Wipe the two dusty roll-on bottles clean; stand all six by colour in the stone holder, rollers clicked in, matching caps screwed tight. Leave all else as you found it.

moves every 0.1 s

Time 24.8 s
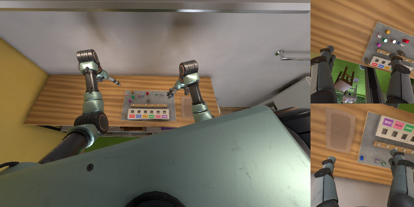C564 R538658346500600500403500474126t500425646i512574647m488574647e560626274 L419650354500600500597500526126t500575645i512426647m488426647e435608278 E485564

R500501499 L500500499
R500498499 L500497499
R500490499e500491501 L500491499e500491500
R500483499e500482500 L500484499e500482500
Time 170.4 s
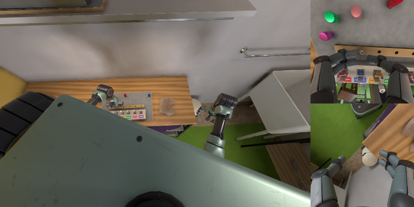C564 R584675310500600500424500565080t500451646i512548646m488548646e555626236 L419703342500600500600500506019t500518630i512483631m488482631e401614271 E522564

L500508499
L500514499
L501516500
L500514500
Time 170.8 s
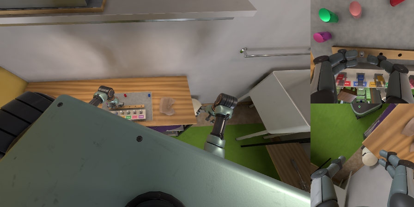C564 R584675310500600500424500565080t500451646i512548646m488548646e555626236 L419707342500600500600500506019t500518630i512483631m488482631e403616272 E522564

L500511499
L500508499
hold
hold
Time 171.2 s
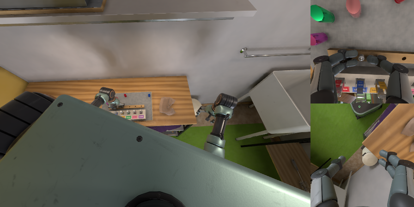C564 R584675310500600500424500565080t500451646i512548646m488548646e555626236 L419710343500600500600500506019t500518630i512483631m488482631e405617273 E522564

hold
Lt500496500i500505500m500505500
hold
Lt500496500i500505500m500505500
Lt500496500i500505500m500505500
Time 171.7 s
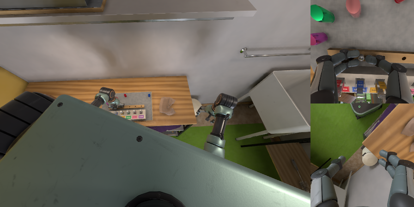C564 R584675310500600500424500565080t500451646i512548646m488548646e555626236 L419710342500600500600500506011t500515630i512487631m488487631e405617272 E522564

Li500505500m500505500
Lt500497500i500505500m500505500
Lt500496500i500505500m500505500
Lt500501500i500502500m500505500
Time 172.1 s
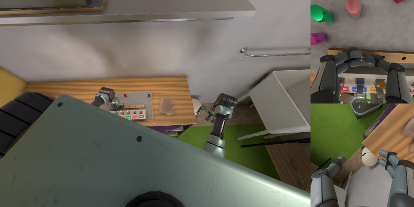C564 R584675310500600500424500565080t500451646i512548646m488548646e555626236 L419710342500600500600500506004t500512630i512492631m488491631e405617272 E522564

Lt500499499i500501499m500501499
Lt500498498i500501498m500501498
hold
Lt500496498i500502499m500502499
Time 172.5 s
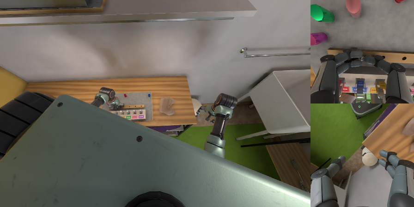C564 R584675310500600500424500565080t500451646i512548646m488548646e555626236 L419710342500600500600500506003t500512629i512492630m488492630e405617272 E522564

Lt500497499
hold
hold
L500494499
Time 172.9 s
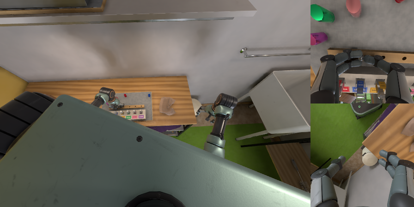C564 R584675310500600500424500565080t500451646i512548646m488548646e555626236 L419710342500600500600500506002t500512629i512492630m488492630e405617272 E522564

L500485499500502500500
L500475500500513500500
L500467500500526500500
L500467498500539499500
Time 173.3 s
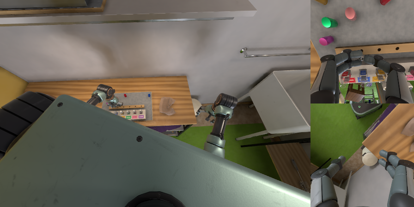C564 R584675310500600500424500565080t500451646i512548646m488548646e555626236 L419700342500600500599500487002t500512629i512492630m488492630e399613271 E522564

L500471495500549500500
L500479488500553500500
L500485480500555500500
L501492470499556500500
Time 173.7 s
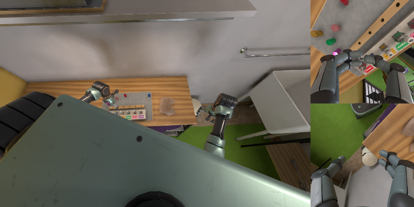C564 R584675310500600500424500565080t500451646i512548646m488548646e555626236 L419690338500600500563500422002t500512629i512492630m488492630e389605269 E522564

L501498466500553500500
L501508472500539500500
L500515481500525500500
L500516492499511500500
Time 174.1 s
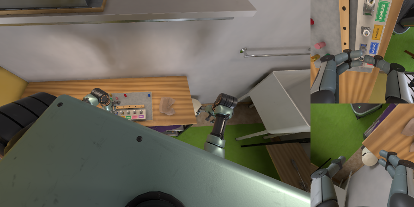C564 R584675310500600500424500565080t500451646i512548646m488548646e555626237 L420692327500600500509500400002t500512629i512492630m488492630e386602262 E522564

L500513498
L500507500500500500500
L501503499
hold
